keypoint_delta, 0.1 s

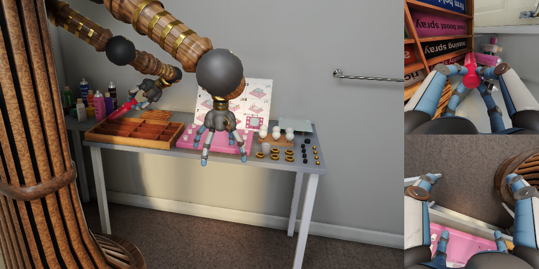R 75 558 1108, 0 100 0, -84 0 55, 195, tips 0 -110 179, 109 0 179, 0 109 179, -109 0 179. L -356 511 1584, -79 57 21, -57 -57 -60, 36, tips 0 26 178, 26 0 178, 0 -30 178, -28 0 178. Base. Camera 653, 1 40 92, 100 -2 0

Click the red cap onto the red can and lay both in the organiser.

R500500500t500500500 L500507500507507508491491491t500497498i494500498m500506497r507500497 B500500500
